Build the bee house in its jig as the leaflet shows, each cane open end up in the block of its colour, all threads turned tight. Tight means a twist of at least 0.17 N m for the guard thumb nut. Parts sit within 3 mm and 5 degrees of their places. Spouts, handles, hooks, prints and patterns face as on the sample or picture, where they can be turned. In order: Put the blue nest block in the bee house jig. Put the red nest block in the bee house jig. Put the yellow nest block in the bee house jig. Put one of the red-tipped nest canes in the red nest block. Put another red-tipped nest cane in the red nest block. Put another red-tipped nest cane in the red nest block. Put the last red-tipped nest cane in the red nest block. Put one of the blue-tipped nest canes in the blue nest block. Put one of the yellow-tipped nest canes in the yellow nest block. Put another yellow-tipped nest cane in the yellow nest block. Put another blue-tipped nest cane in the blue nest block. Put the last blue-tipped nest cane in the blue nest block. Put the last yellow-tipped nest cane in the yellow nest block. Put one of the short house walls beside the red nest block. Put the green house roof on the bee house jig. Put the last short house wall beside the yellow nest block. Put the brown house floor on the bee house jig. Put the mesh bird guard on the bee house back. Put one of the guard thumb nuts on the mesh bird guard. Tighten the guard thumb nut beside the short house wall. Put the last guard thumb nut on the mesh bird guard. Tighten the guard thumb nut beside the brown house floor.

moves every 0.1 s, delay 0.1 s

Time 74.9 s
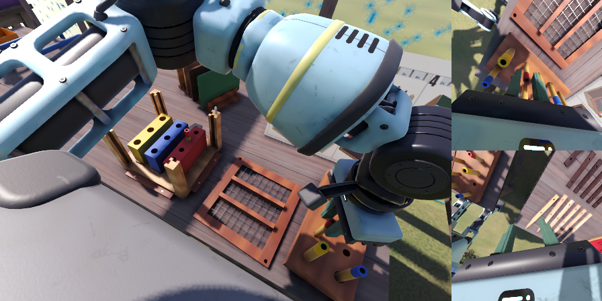C552 R618547254500600501596500526048e628519182 L546596277500600499508501600023e481520314 E529552

L500508500
L500503500
hold
hold
L500500500500500500484
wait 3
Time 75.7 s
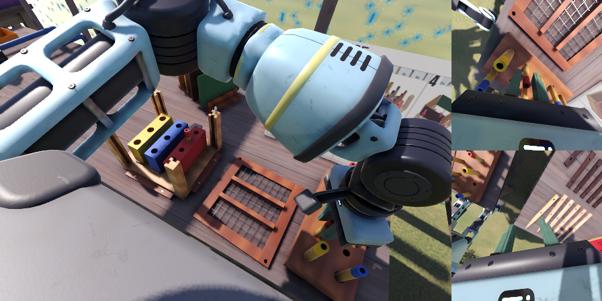C552 R618547254500600501596500526048e628519182 L546599277500600499508501600023e482523315 E529552

hold
hold
hold
hold
L500497500
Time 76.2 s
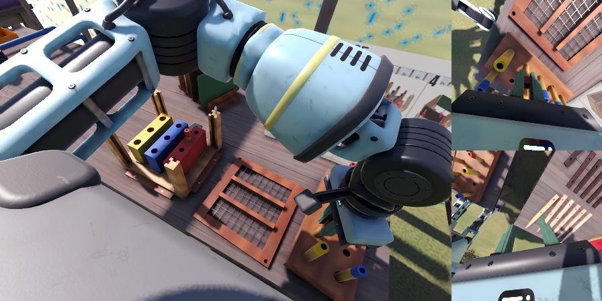C552 R618547254500600501596500526048e628519182 L546599277500600499508501600011e482523315 E529552

L500485500e497490499
L500471501e495483498
L497459503e490479499
L493453507e485476500
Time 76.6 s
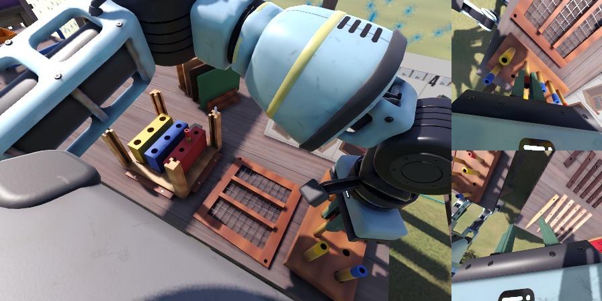C552 R618547254500600501596500526048e628519182 L546590277500600499508501600011e481519314 E529551

L485462514499497500500e477480505
L477474521499493500500
L471486527500488501500
L467492531500484501500
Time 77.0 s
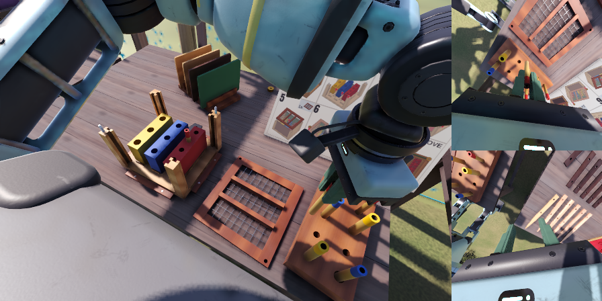C552 R618547254500600501596500526048e628519182 L538575284501600498501502600011e471510317 E529552

L464496534500483500500e456497513
L461499536500484500500e454498511
L460500537500484500500e453501509
L460500538500484500500e452504507
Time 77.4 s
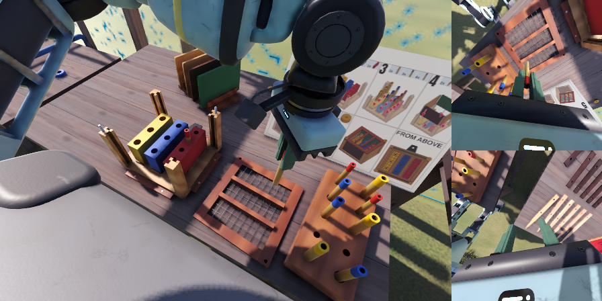C552 R618547254500600501596500526048e628519182 L520574301501600499473502596011e446509323 E529551

L460500538500485501500e453505504
L460499537500485501500e455505501
L460499537500485500500e455508499
L460499537500484500500e456507496
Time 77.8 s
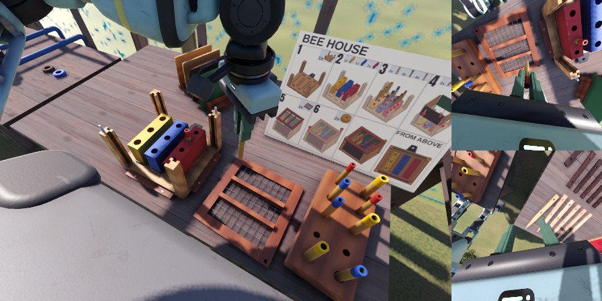C552 R618547254500600501596500526048e628519182 L505574316501600498454502589011e431511324 E529552

L461500536500484501500
L463499535501484501500
L468500530501484500500
L473501524500486500500
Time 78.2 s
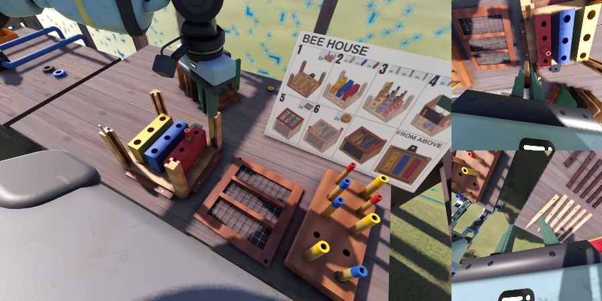C552 R618547254500600501596500526048e628519182 L488574331501600499434501575011e413515322 E529552

L478503521500492501500e483504495
L482506517500497501500e488503496
L489508510
L496510504
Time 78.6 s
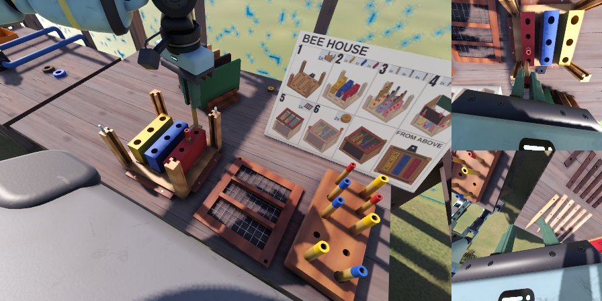C552 R618547254500600501596500526048e628519182 L479576340500600499426501568011e405518320 E529552

L500507500
L501503500
hold
hold
hold
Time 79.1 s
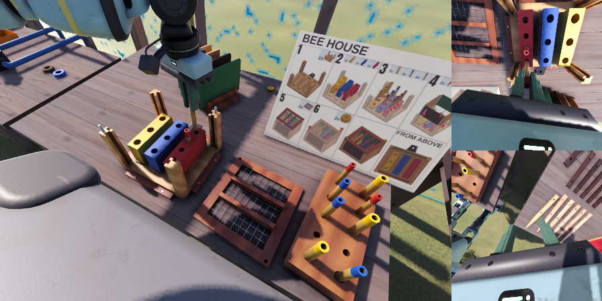C552 R618547254500600501596500526048e628519182 L479578340500600499426501568011e405519320 E529552

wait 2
L500503499
L500506499501500499500
L499507500
L499506500500500500500
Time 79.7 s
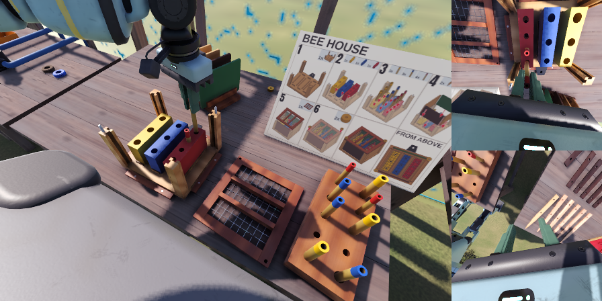C552 R618547254500600501596500526048e628519182 L479580340501600500426501568011e404520320 E529552

L500506500
L500507500
L500511500
L500515500
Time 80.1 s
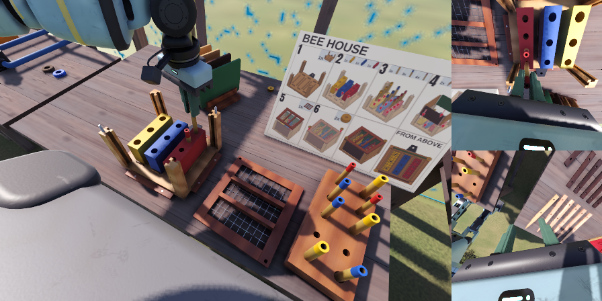C552 R618547254500600501596500526048e628519182 L479583340501600500427501568011e404522321 E529552

L500521500
L500525500
L500526500e503508503
L500523501e502505502
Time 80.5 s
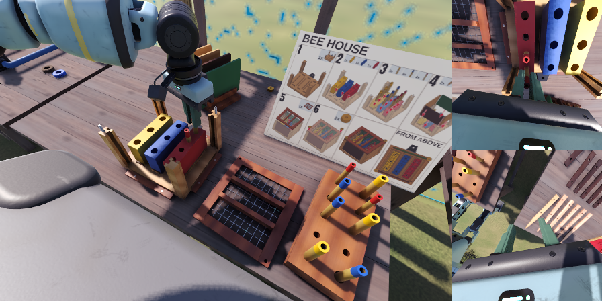C552 R618547254500600501596500526048e628519182 L479592339501600499426501568011e405525322 E529552

L500516501
L500509500
L500504500
L500502500
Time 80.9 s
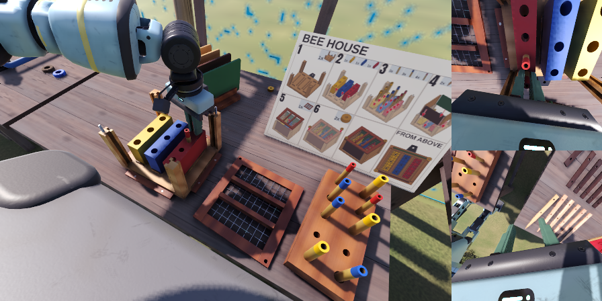C552 R618547254500600501596500526048e628519182 L479598340501600499426501568011e405526322 E529552

hold
hold
L500502500500500500512
hold
hold
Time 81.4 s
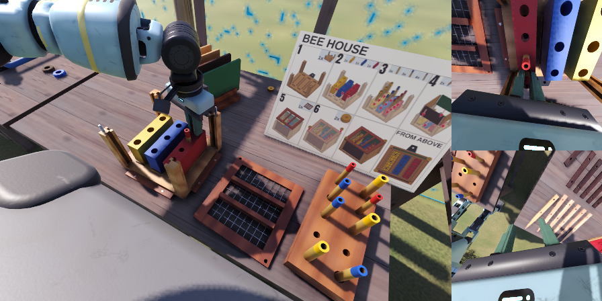C552 R618547254500600501596500526048e628519182 L479599340501600499427501568023e405527322 E529552

L500499500
hold
Le498510501
L500500500e497517502
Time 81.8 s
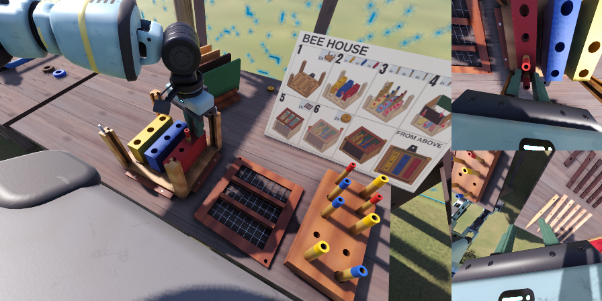C552 R618547254500600501596500526048e628519182 L479599339501600499427501568023e405527322 E529552

Le497515502
Re500500500 Le498514501
L500498499e497514500
L500486500
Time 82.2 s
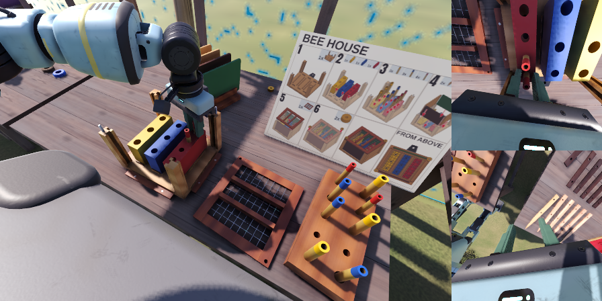C552 R618547254500600501596500526048e628519182 L479599340501600500427501568023e404533323 E529552

L501474499
L506462497
L514459492500501500500
L528469485500503500500
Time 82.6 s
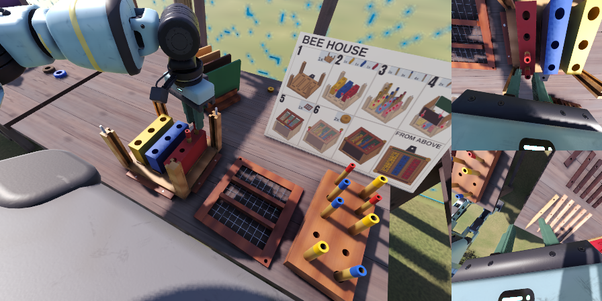C552 R618547254500600501596500526048e628519182 L481587339501600500427501568023e406531323 E529552

L540484479499505500500e536487510
L545494476500506501500e541488510
L545499475500506501500e544493509
L546500475500506500500e545496507
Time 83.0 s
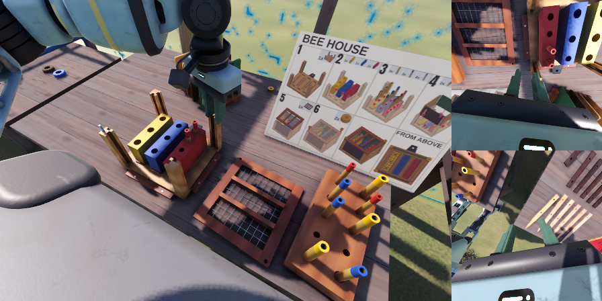C552 R618547254500600500596500526048e628519182 L495579331500600500431501572023e418526326 E529552

L546502475500506499500e546497504
L546503475500505500500e546496501
L546502475500505500500e548496498
L546500475500506499500e547496495
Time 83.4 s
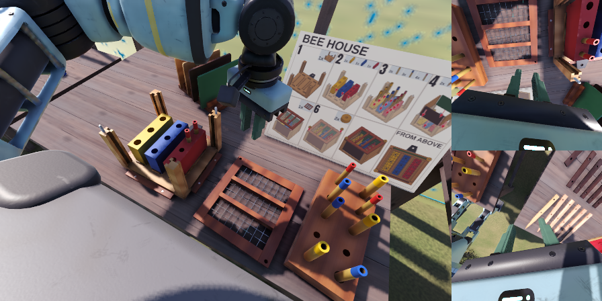C552 R618547254500600500596500526048e628519182 L515580320500600499437500578023e438525328 E529552

L545502475500506499500
L545502476500505500500
L545502476500505500500
L545501475500505500500
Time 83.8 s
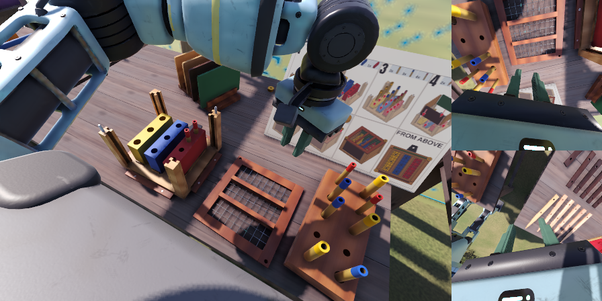C552 R618546254500600501596500526048e628519182 L537580308500600499445500583023e465524323 E529552

L545502475500506500500e545501480
L545502475500506499500e546499476
L544502476500506499500
L541503477500506500500
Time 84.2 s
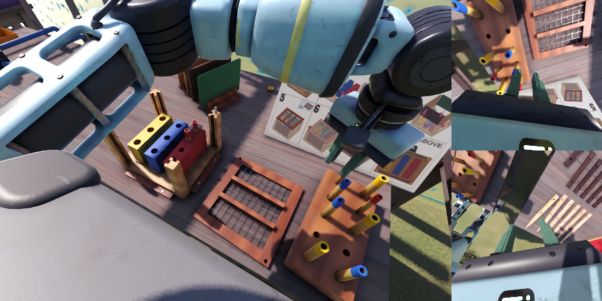C552 R618547254500600501596500526048e628519182 L554581298499600499451501587023e480525316 E529552

L537504480500505500500
L528507485
L519510490
L509511495
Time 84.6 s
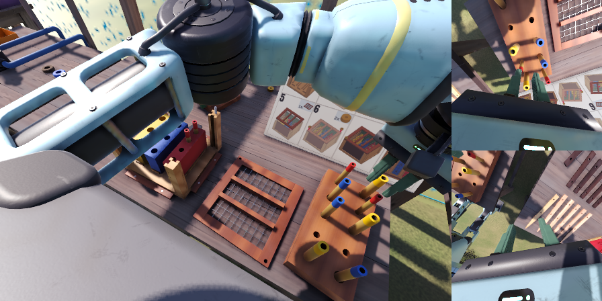C552 R618547254500600501596500526048e628519182 L570583290499600499457501590023e495528305 E529552

L503510499
L500507500
hold
hold
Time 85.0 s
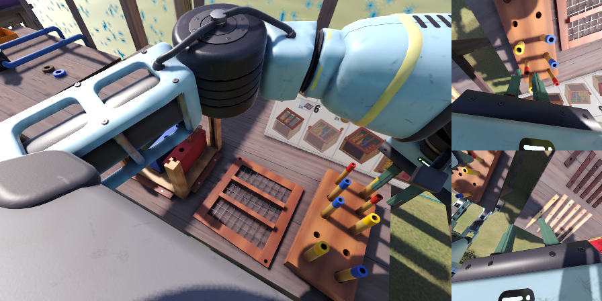C552 R618547254500600501596500526048e628519182 L573587288499600499457501590023e497530303 E529552

hold
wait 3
L501507501500501500500
L501514502500501499500e500503501
L500519501e500507502
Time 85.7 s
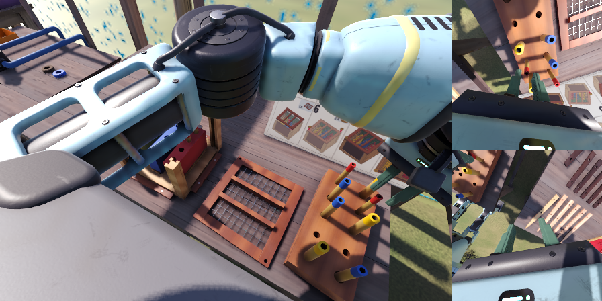C552 R618547254500600501596500526048e628519182 L573589289500600499458501591023e497531304 E529552

L500519501e501509501
L500518500
L500514500
L500509500
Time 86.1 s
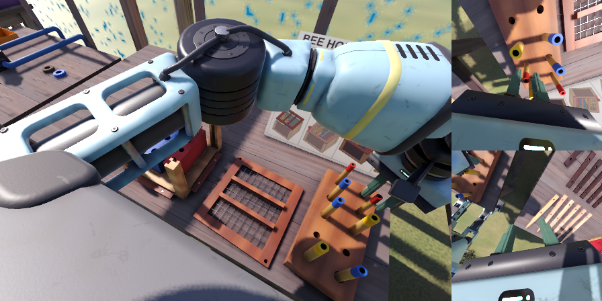C552 R618547254500600501596500526048e628519182 L573597289500600499458501591023e498536304 E529551

L500503500
hold
hold
L500500500500500500484
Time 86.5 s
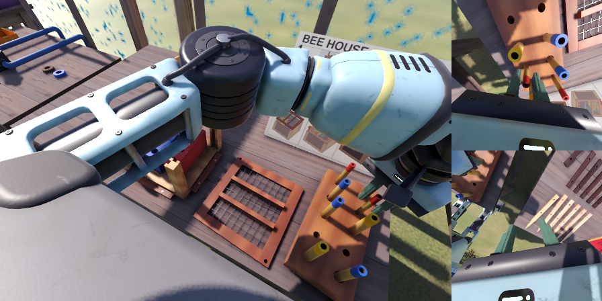C552 R618547254500600501596500526048e628519182 L573599289500600499458501591023e498536304 E529552

hold
hold
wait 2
L500500500500500500496
L500497500
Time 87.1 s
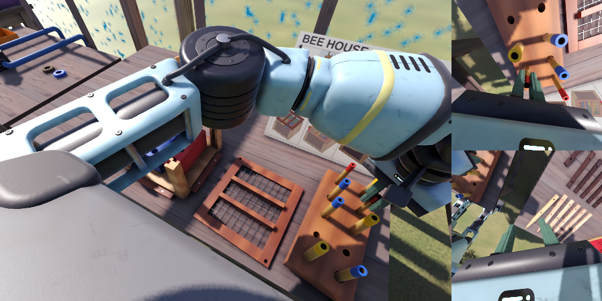C552 R618547254500600501596500526048e628519182 L573599289500600499458501591011e498536304 E529552

L500486500
L500473500
L500460500
L500451500
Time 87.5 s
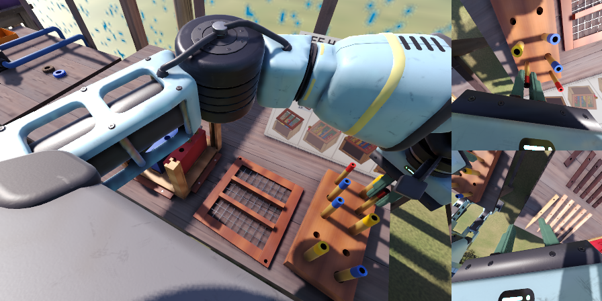C552 R618547254500600501596500526048e628519182 L573588289501600499458501591011e497531304 E529552

L498447500e499482497
L493450502e495487501
L477465509500498501500e482488514
L461479515500495501500e466488527
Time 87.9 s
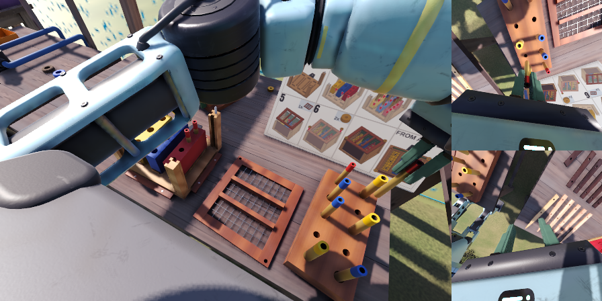C552 R618547254500600501596500526048e628519182 L571569290501600499458501591011e496525303 E529552

L452492518500494500500
L450500518500494500500
L449505518499494501500
L450506517499494501500
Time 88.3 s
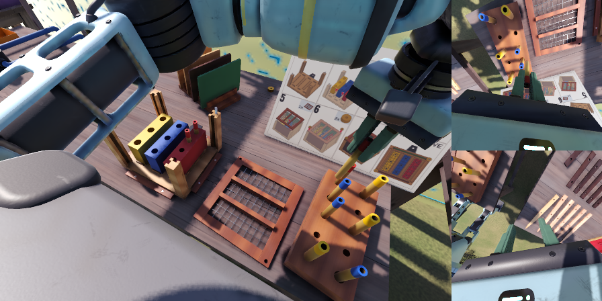C552 R618547254500600501596500526048e628519182 L550566297501600500450501587011e479523316 E529552

L450506517500494501500e450503521
L449506518500495501500e450502517
L449505518500495501500
L450505518499494500500
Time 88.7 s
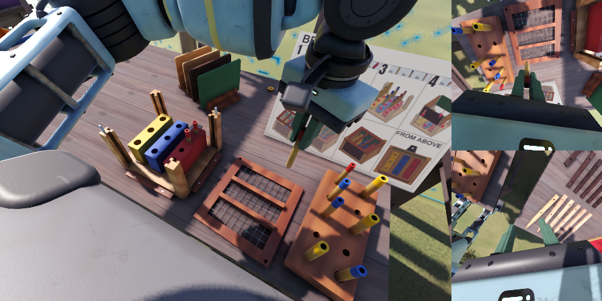C552 R618547254500600501596500526048e628519182 L528568305501600500443500582011e458524326 E529552

L450505518499494500500
L450505518500495501500
L451504517500495501500e449505500
L450504517500494501500e447504495
